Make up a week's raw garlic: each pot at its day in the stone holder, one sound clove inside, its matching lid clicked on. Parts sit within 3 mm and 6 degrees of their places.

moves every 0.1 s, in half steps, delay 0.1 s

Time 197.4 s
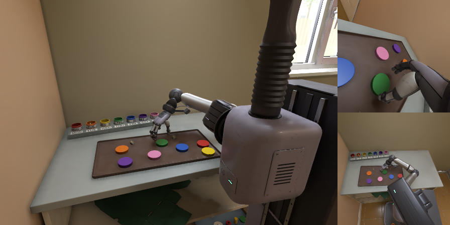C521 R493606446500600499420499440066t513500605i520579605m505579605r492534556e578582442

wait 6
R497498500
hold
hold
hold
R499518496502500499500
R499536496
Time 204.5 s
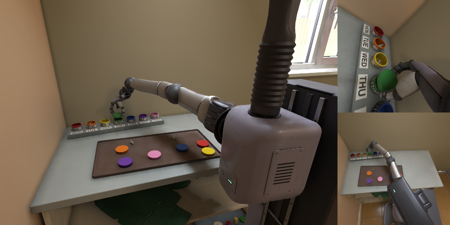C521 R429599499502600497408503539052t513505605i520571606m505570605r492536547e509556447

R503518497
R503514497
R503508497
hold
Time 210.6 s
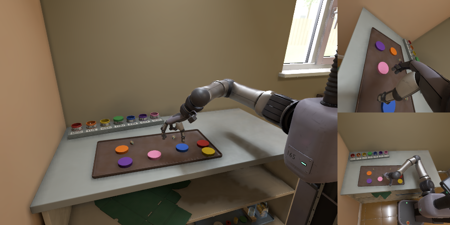C521 R509593416501600500409501540067t513499605i520579606m505579605r492533555e572554467

B437492499
B444493499
B451494499
B459495499
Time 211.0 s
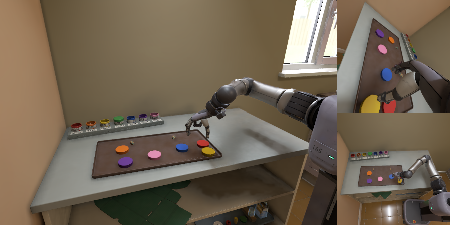C521 R534592424500600500409500541067t513499605i520579606m505579605r492533555e597554475

B468496500
B479497500
B489499500
hold
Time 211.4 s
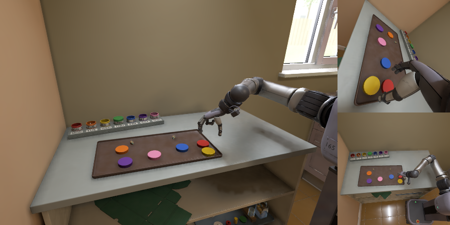C521 R546592427500600499409500541067t513499605i520579606m505579605r492533555e611554479

hold
hold
hold
hold
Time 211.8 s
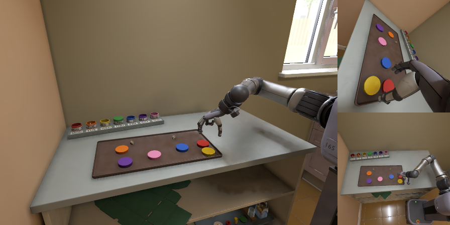C521 R545593427501600500409501541067t513499605i520579606m505579605r492533555e612554479

hold
hold
R496512495
R495526494501498502500
R495548494
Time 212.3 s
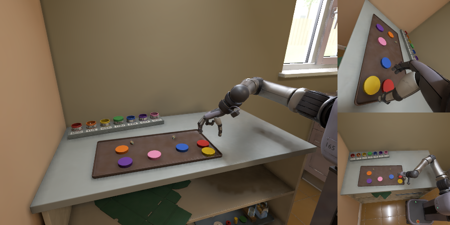C521 R545593427501600500409501541067t513499605i520579606m505579605r492533555e612554479

R496562495
R497562497500498500500
R500552497
R500532497
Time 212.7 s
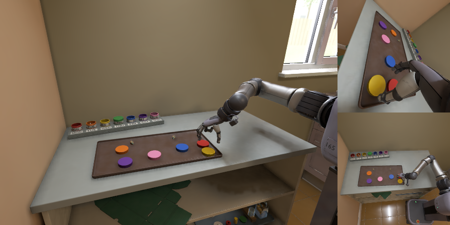C521 R544601427500600500408500540067t513499605i520579606m505579605r492533555e611555479

hold
hold
hold
hold
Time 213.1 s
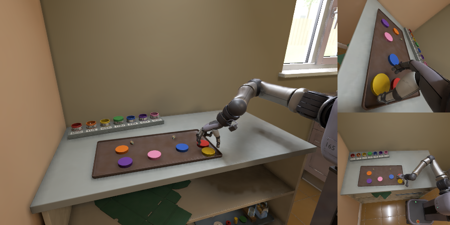C521 R544606426500600500408500539067t513499605i520579606m505579605r492533555e611556479

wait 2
R502518499
R502534499
R502546499
R499544498
R500530497
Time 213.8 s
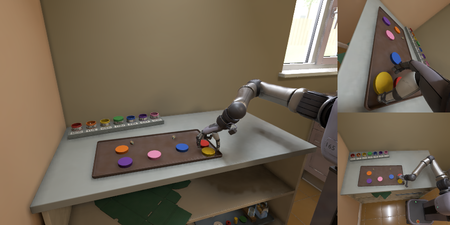C521 R544610427500600500408500539067t513499605i520579606m505579605r492533555e610557479

hold
hold
R502500499
hold
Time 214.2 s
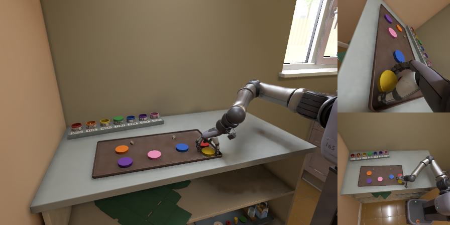C521 R544614426500600500408500539067t513499605i520579606m505579605r492533555e610557478

hold
Rt500505500i500497500m500495500
R500500497
Ri500497500m500495500
Rt500504500i500497500m500495500
Rt500504500i500496500m500495500
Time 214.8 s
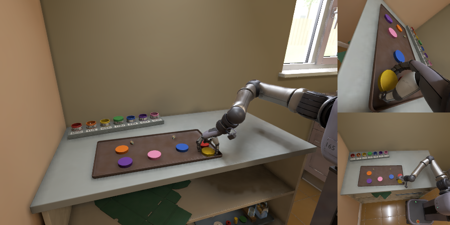C521 R544615426500600500408500539058t513504605i520576606m505574605r492533555e610557478

Rt500504500m500495500
Rt500499500i500496500m500501500
Ri500496500m500501500
Ri500500499
R502496499t500506500m500497500
R502486499t500511500i500499500m500495499r500501498
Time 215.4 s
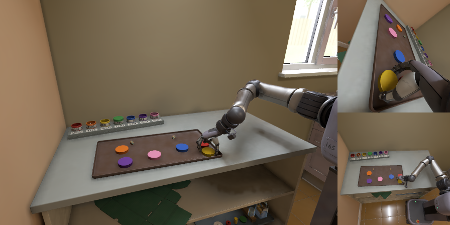C521 R544615426500600500408500539056t513503604i520571606m505572605r492533555e610557478

R500472500t500513500i499495501m500493499r500500497
R500450500i499494501
R500430503t500511499i499493500m500492499r500500498
R500410513500502500500r500500498
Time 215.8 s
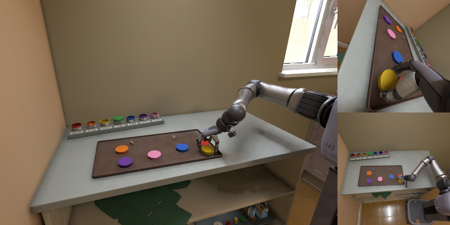C521 R544612427500600500408500539053t513507605i520572606m505571605r492534553e610557479

R500398528500504500500m500493499r500500498
R497406559500506500500t501512499r500500498
R495426589500508500500
R493456614500512500500r500500498
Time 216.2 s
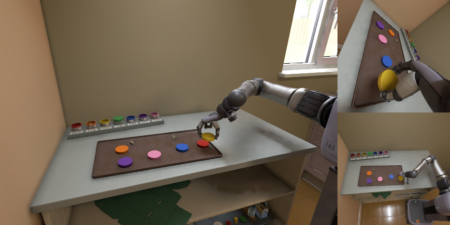C521 R544596431500600500409500541052t513506604i520570606m505570605r492534551e614555480

R493478627501512502500
R492492633501514502500
R492498636503514500500t500512500r500501499
R492500636502514499500
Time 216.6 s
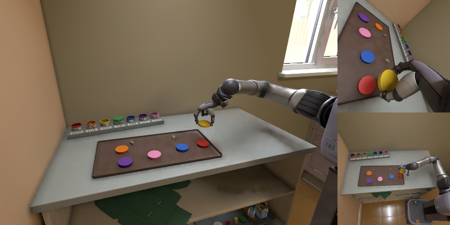C521 R543590448500600500411500546052t513506604i520570606m505570605r492534549e625560484

R492500636502514499500
R492498636500514500500
R492498636501514502500r500501499
R492498636501512502500
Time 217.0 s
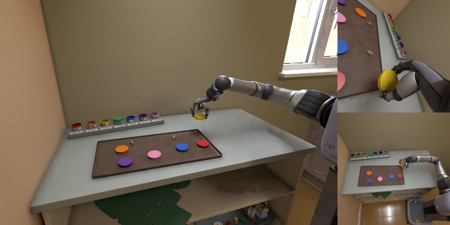C521 R541590474500600500416500554052t513506605i520570606m505570605r492535548e631563485

R492498636501512502500
R491498634500514500500
R491498634502514499500
R491500634502514499500
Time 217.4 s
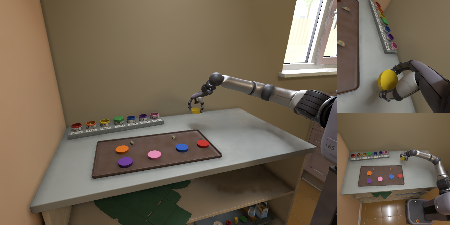C521 R540590494500600500419500559052t513506605i520570606m505570605r492536547e632564485

R491500631503512500500
R494498619501512502500
R494496603501510502500
R497496578501508502500
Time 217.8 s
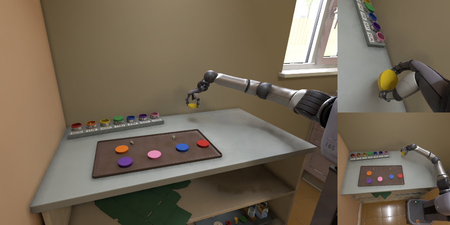C521 R538591519500600499424501565052t513506605i520570606m505570605r492536547e627561484

R497498554503506500500
R498498530
hold
hold
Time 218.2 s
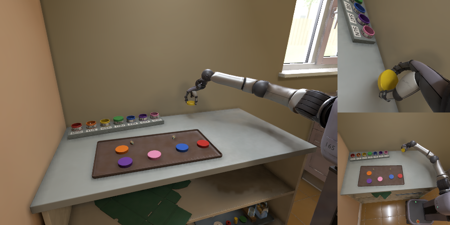C521 R537590530500600500427500568052t513506605i520570606m505570605r492536547e622558483

hold
hold
B502500500
B507501500
B516502500
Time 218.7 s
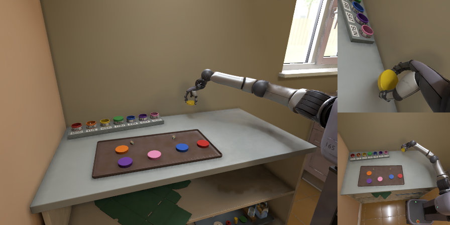C521 R537590530500600500427500568052t513506605i520570606m505570605r492536547e622558483

B525503500
Rt499513499i500495499 B533504500
B540505500
B548506499
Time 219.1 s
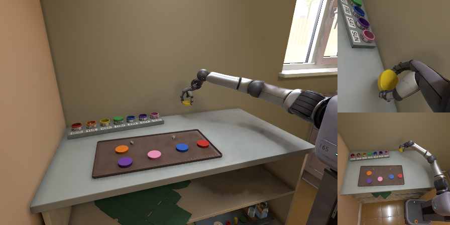C521 R529590528500600500427500568052t513506605i520570605m505570605r492536547e613558480

B554507499
B560508499
B564508500
B568509500
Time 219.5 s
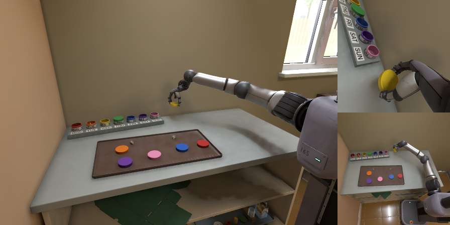C521 R508590522500600500427500569052t512506604i520570605m505570605r492536547e593558474

B571509500
B574509499
Rt501512499 B575509499
B575510499
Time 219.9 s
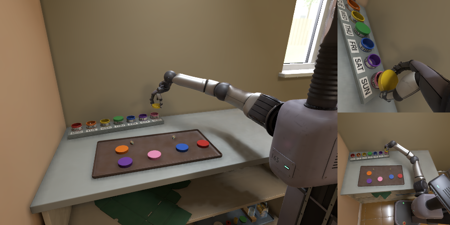C521 R480590513500600500427500569052t512506604i520570605m505570605r492536547e565558466

B573510500
B571509500
B568508500
B565508499
